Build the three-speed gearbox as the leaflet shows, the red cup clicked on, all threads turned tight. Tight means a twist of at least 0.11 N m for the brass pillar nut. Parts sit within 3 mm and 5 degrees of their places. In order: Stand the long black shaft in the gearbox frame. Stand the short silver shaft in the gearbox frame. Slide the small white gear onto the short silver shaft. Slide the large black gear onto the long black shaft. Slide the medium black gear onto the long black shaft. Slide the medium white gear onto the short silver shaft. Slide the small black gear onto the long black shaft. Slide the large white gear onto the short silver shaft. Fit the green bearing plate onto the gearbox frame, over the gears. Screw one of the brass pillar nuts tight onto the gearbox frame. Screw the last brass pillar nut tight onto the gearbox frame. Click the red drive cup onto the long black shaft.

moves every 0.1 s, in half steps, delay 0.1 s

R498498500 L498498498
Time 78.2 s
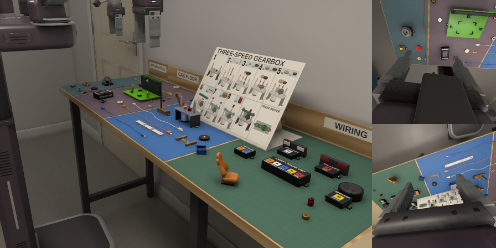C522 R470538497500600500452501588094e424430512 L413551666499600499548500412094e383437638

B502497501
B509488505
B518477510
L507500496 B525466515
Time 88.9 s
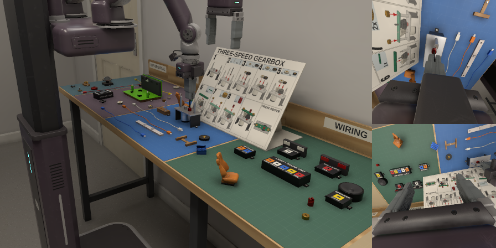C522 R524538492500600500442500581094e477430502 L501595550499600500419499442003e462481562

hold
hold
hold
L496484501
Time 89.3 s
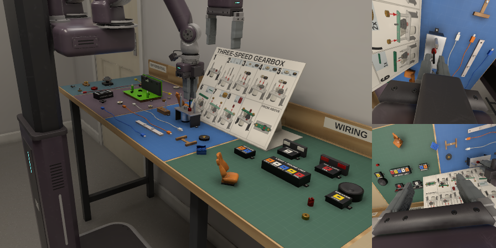C522 R524538492500600500442500581094e477430502 L501595550499600500419499442017e462481562

L496458501
L488448511
L472456530
L451472551
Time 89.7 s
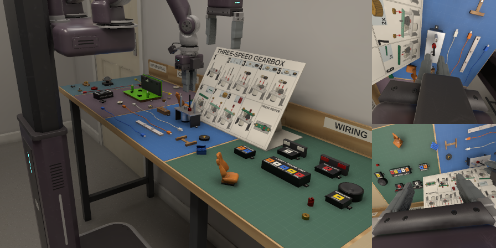C522 R524538492500600500442500581094e477430502 L499587551500600500419500442017e460475563

L435486571
L425500583502500500500
L424508585
L432524574
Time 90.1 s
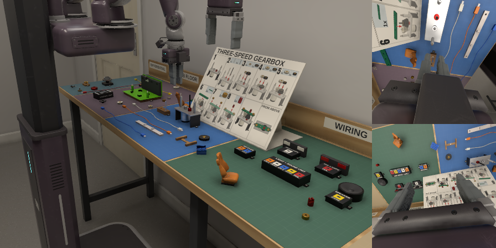C522 R524538492500600500442500581094e477430502 L486585566500600500419500442017e457465571

L446552556
L469566535
L485566515
L493550506
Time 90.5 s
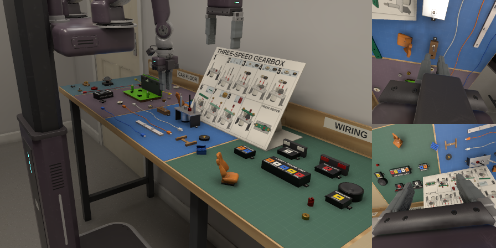C522 R524538492500600500442500581094e477430502 L477596577500600500419500442017e458469578

L494524501500500498500
L496504501
hold
hold
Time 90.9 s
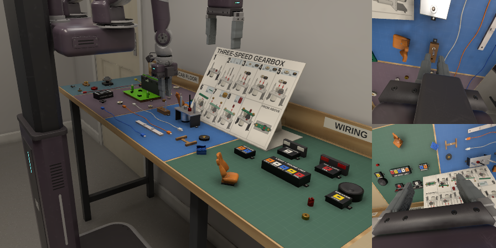C522 R524538492500600500442500581094e477430502 L476601577500600500419500442017e460475579

L498516500
L500534500
L498540502
L498534502
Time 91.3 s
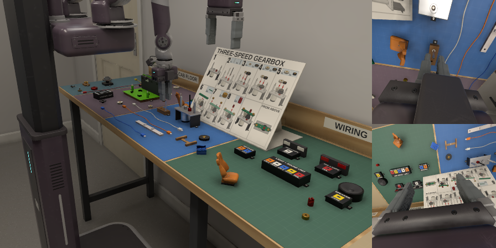C522 R524538492500600500442500581094e477430502 L476606577500600500419500442017e461479578

L498520500
hold
hold
L496498501500500500483
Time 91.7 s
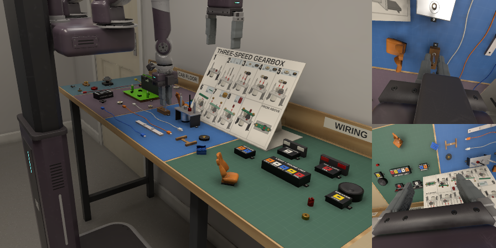C522 R524538492500600500442500581094e477430502 L476610577500600500419500442017e462484578

hold
hold
hold
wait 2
L498474500
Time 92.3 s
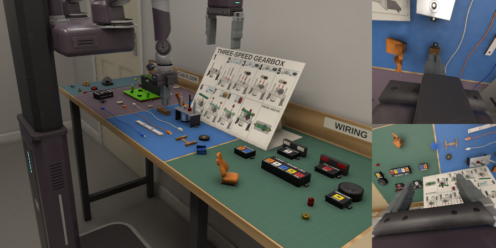C522 R524538492500600500442500581094e477430502 L476610577500600500419500442003e462484579

L498448500
L498422500
L498406498
L499400496
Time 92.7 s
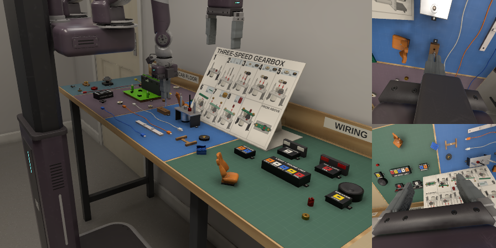C522 R524538492500600500442500581094e477430502 L477600577501600500419501442003e460474579

L506408489
L523430473
L540454455
L557476439
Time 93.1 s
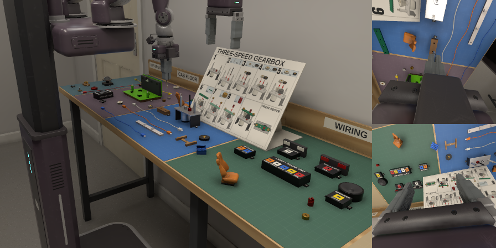C522 R524538492500600500442500581094e477430502 L479582574501600500419500442003e453459577

L563492430
L560502434
L551510442
L533532462
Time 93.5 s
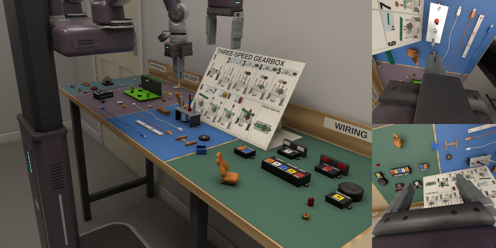C522 R524538492500600500442500581094e477430502 L492579561500600501419500442003e455463569

L516552480
L505558495
L500552500
L496532501
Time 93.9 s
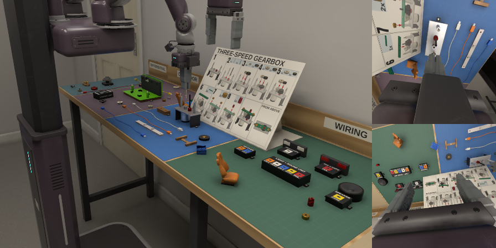C522 R524538492500600500442501581094e477430502 L497588555500600500419500442003e459473565

L496510501
hold
hold
hold
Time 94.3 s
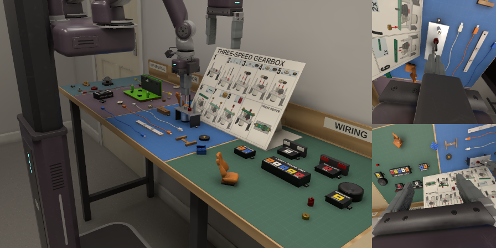C522 R524538492500600500442500581094e477430502 L497593555500600500419500442003e460476565

L496502503
L496508503
L496510501
L496510501
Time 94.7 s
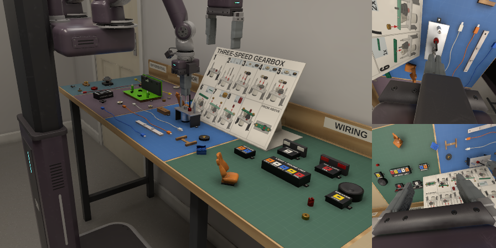C522 R524538492500600500442500581094e477430502 L497594556500600500419500442003e461477565

L498508500
L498508500
L498508500
L498508500
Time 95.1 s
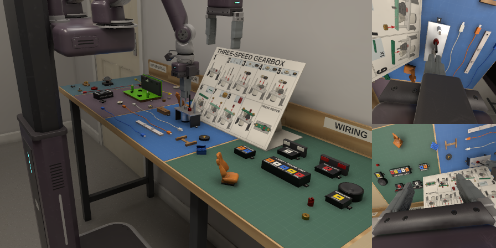C522 R524538492500600500442500581094e477430502 L497596556500600500419500442003e461479565

L496508501
L496508501
L498506500
hold
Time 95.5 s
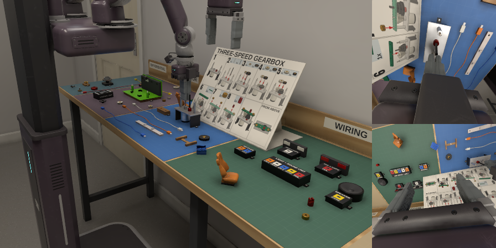C522 R524538492500600500442500581094e477430502 L497598556500600500419500442003e462480565

L498498500
hold
hold
hold
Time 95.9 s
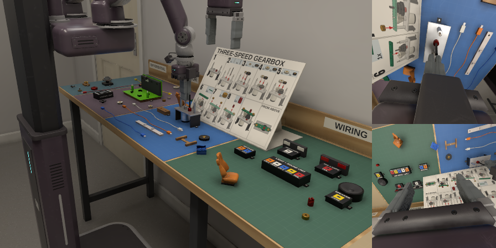C522 R524538492500600500442500581094e477430502 L497598555500600500419500442003e462480565

hold
hold
L498498500500500500514
hold
hold
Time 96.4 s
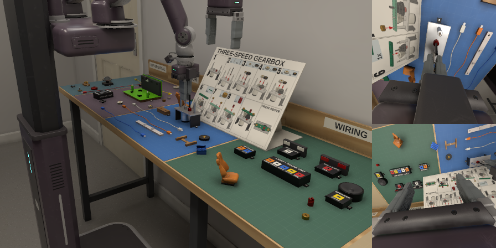C522 R524538492500600500442500581094e477430502 L497598555500600500419500442018e462480565

L496498501
R496500501500498500496 L496494501
R493518508500486500500 L496472501
R489538517500474500493 L495448503
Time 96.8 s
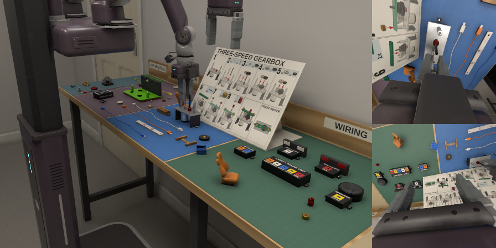C522 R524538492500600500440500580090e477430502 L497597556500600500419500442017e462480565

R486550521500466500500 L488438511
R488552521500462500496 L476446523500500500503
R486552521500462500500 L456466544
R486552521500462498496 L438486564
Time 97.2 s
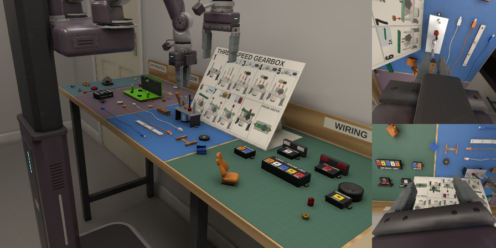C522 R522550496500600500422500562081e483434503 L494585559501600500419501442020e458469567

R486552521500462498500 L428496576
R488552521502462500495 L425500581502500502505
R488554521502462500500 L423500583
R488554521500462500496 L423500583
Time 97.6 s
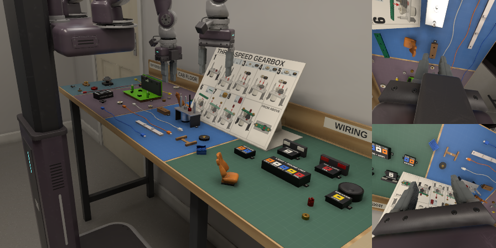C522 R520562501500600500407500537072e490440504 L479585575501600500419501442025e455462576

R488552521500464498500 L423502581
R488552521500464498496 L425510579500500502504
R488552521500462500500 L438530566
R488554521502462500495 L452554553
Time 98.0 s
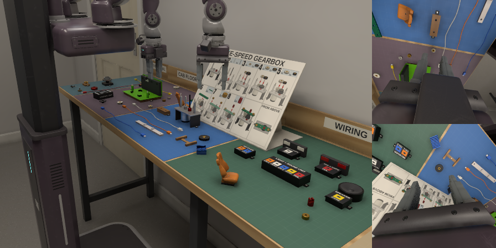C522 R518574505500600499401500510064e497449506 L463586591500600500419500442029e452459589

R490552519502464498500 L474580530
R489554515500462498496 L489596515
R492554512500462500500 L495586503
R492556510500462500495 L496564501
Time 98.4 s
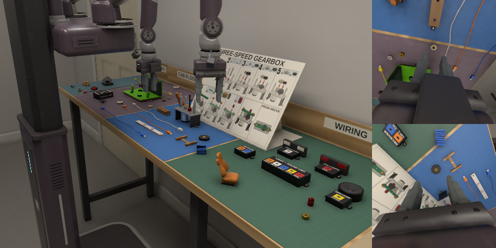C522 R517586509500600500402500482055e504459509 L458604597499600500419499442029e456474597

R491556508502462500500 L498534500
R493556506502462498500 L498512500
R495556503500464498500
R496556503500466498500
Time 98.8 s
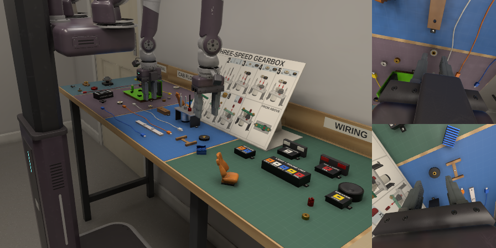C522 R516599511500600500411500455050e509471510 L458610597500600500419500442029e458483597

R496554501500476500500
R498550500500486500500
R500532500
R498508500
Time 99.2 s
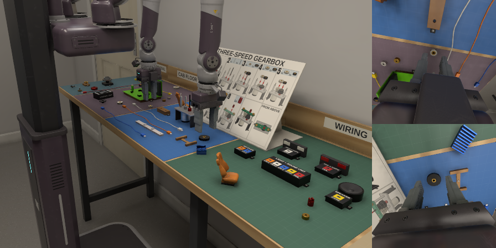C522 R516611511499600500419499441050e508483511 L458610597500600500419500442029e458483597

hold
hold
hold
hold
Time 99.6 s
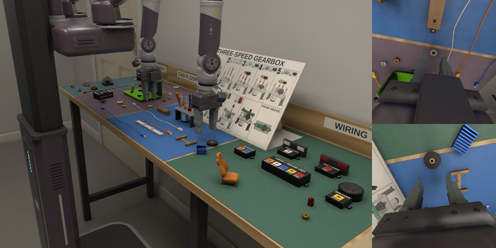C522 R516611511499600500419500442050e507485511 L458610597500600500419500442029e458483597

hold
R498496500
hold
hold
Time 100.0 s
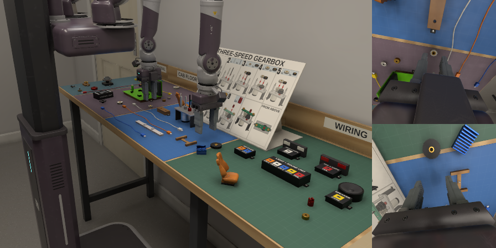C522 R516611511499600500419500442050e507485511 L458610597500600500419500442029e458483597

hold
R507498482 L498518500
R519498463 L500536500500500498500
R526500450 L500542500
R531502444500500498500 L500538500
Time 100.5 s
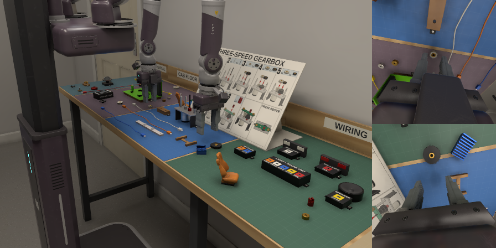C522 R518611507500600500419500442050e509484507 L458614597500600500419500442029e459487597

R525512454 L498522498
R516522470
R507532486
R501534496
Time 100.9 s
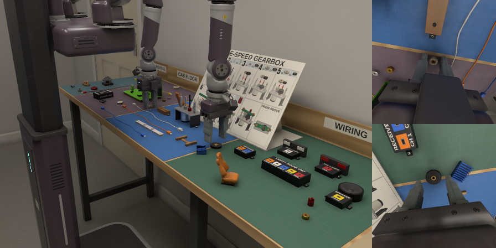C522 R523614497500600500419500442050e514487499 L459620597500600500419500442029e460492597

R500522500
hold
hold
R498496500500500500479 L498498500500500500482
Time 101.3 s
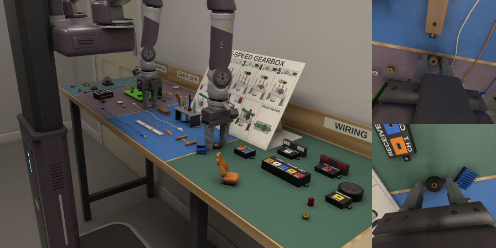C522 R524619497500600500419500442050e514493498 L459620597500600500419500442029e460492597

hold
R496498501
hold
L498500500500500500495
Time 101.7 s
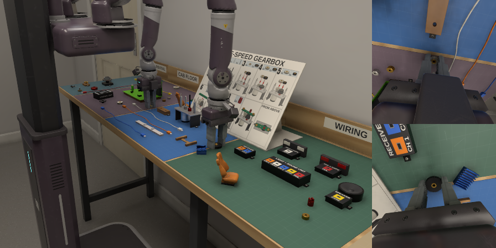C522 R524619497500600500419500442034e514492498 L459620597500600500419500442016e460492597

R498498500500500500495
hold
hold
R498470500 L498474500
R498440500 L496446501
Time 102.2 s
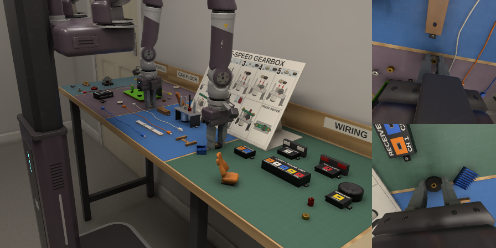C522 R524618497500600500419500442034e515492498 L459619597500600500419500442016e460492597

R496412501 L494420501
R496400499 L496408499
R504414497500500500500 L499422496500500500500
R511442496 L504446491
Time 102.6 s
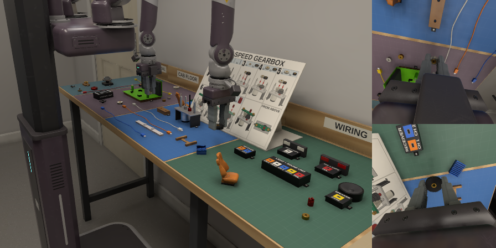C522 R524600497501600500419500442034e514476498 L459602597501600500419501442016e456477597

R518456496 L508456490
R518460496 L508456490
R535462491 L516458478
R566468482e497490496 L536460456e504466458
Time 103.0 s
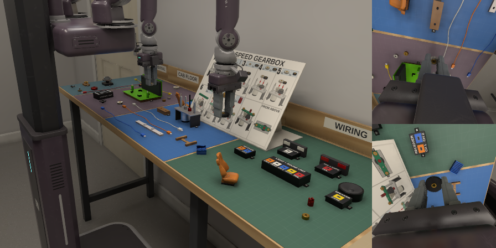C522 R529591495500600499419500442034e515466498 L461593594500600500419500442016e453467594

R581478479 L554468436
R576488480 L564482425
R552496487 L570494422
R522498495 L569498420
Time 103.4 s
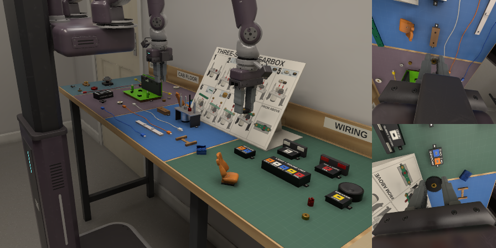C522 R545587491500600500419500442034e515466497 L473587581500600501419501442016e454462583

L566500423
L566498423
L564498425
R498498498 L559498430
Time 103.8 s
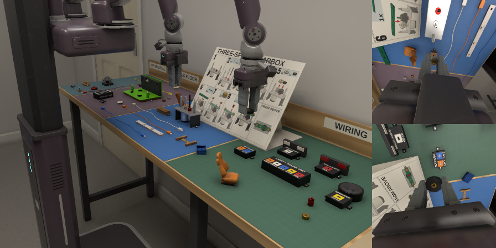C522 R546587491500600500419500442034e516467497 L488587565500600501419501442016e457466572

L544508448
L524522470
L510524490
hold
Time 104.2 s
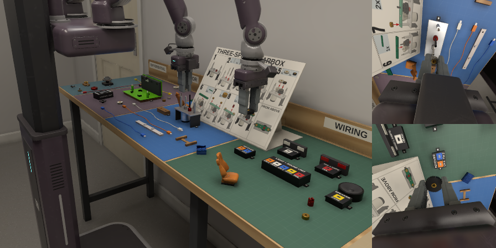C522 R546587491500600500419500442034e516467496 L497590555500600501419500442016e459473565

L498502500
hold
hold
hold
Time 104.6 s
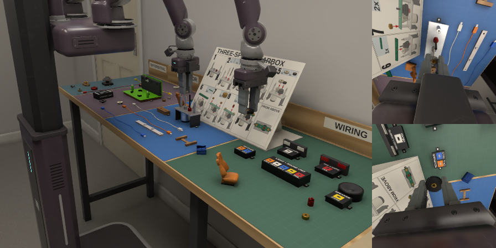C522 R546587491500600500419500442034e516467496 L497591555500600500419501442016e460475565

hold
L496502503
L495508503
L496510503
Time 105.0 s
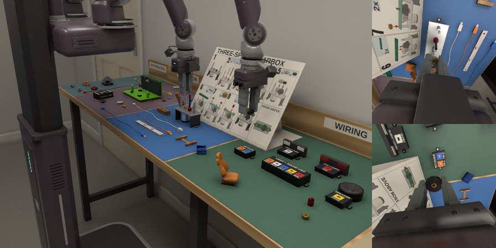C522 R546587491500600500419500442034e516467496 L497592555500600500419501442016e460475565

L498510502
L498510500
L496510501
L496508501
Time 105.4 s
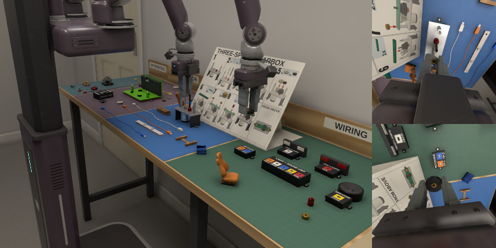C522 R546587491500600500419500442034e516467496 L497595556500600500419500442016e461477565

L498508500
L498510500
L498510500
L496510501
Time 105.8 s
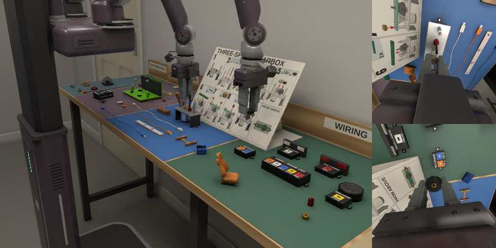C522 R546587491500600500419500442034e516467496 L497597556500600500419500442016e461479565

L496508501
L496510501
L498510500
L498510500
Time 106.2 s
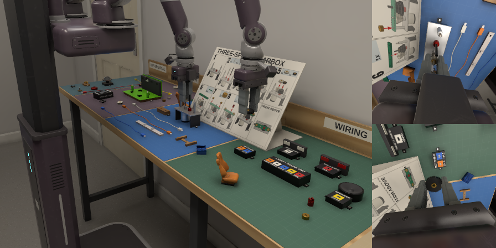C522 R546587491500600500419500442034e516467496 L497600556500600500419501442016e462481565

L498508500
L496508501
L496510501
L496510501
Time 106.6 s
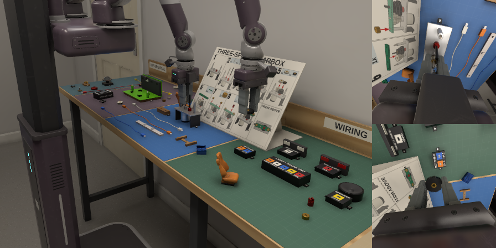C522 R546587491500600500419500442034e516467496 L497602556500600500419501442016e462484565

L496510501
L496506501
L496502501
hold
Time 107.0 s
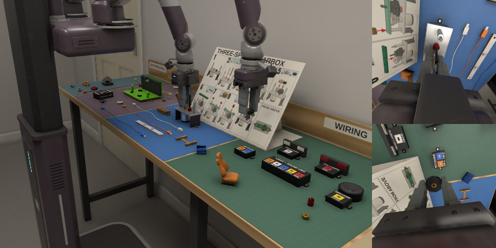C522 R546587491500600500419500442034e516467496 L497604555501600500419501442016e462485565

hold
L498498500
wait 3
L496498501500500498510
L496498501500500500509
L498498500500500500500
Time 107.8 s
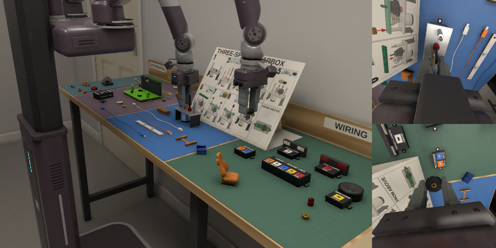C522 R546587491500600500419500442034e516467496 L497604555501600500419501442026e462485565

hold
R495498505 L498494500
R480498523 L496472501
R464498542 L496444503
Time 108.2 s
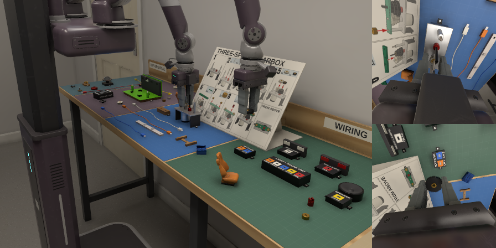C522 R546587492500600500419500442034e516467497 L497603555500600500419501442025e462485565

R446498564 L495422505500496500500
R435498581 L490416512500492500500
R432498586 L485438538500488500500
R430498586 L481468565500482502503
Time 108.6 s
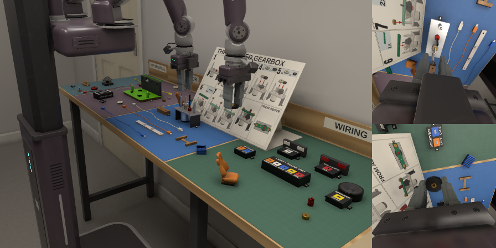C522 R534587506501600500419500442034e515463506 L496587557502600500421501439025e459472566

R430500586 L474488589498478502500
R432500586 L470496602500474500500
R432498586 L468500609500472500500
R432498586 L466500609500474502500
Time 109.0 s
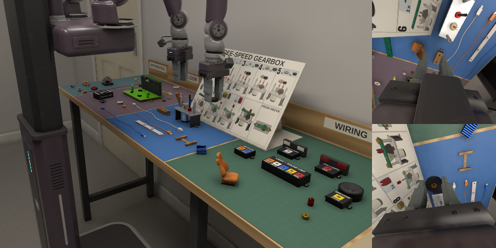C522 R520588525501600500419501442034e512461521 L491585577501600500433500426028e458466578

R434498585 L466500611502474502500
R438498583 L466498611502472500504
R445498569 L466498609502472500500
R458500552 L468500611502472500500
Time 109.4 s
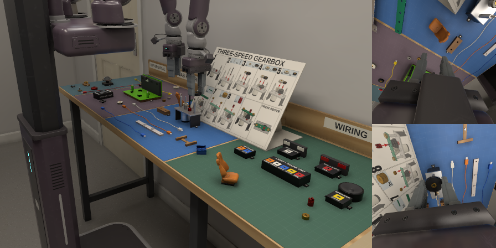C522 R506588543501600500419500442034e504461539 L484585600501600499449500414032e456464593

R477500527 L468500611500474502500
R491500508 L468500609500474502500
L468500611502472500500
L468498611502472500504
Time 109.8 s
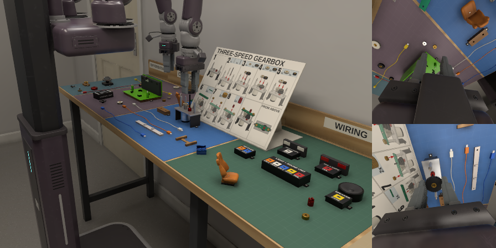C522 R502588548500600500419500442034e500461546 L477585623500600499467499406032e451464610

L468498609502474502500
L466500609502474502500
L468500611502472500500
L468500613502472500500
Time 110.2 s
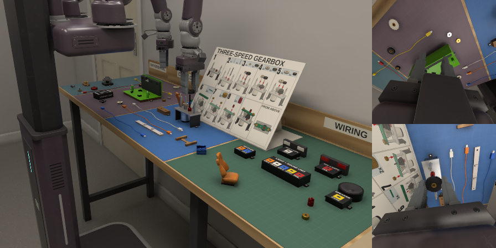C522 R502588548500600500419500442034e500461546 L471585646500600499486499401036e445465625

L468498609502472502500
L468498609502472502504
L468500609502474500500
L469506607502474500500
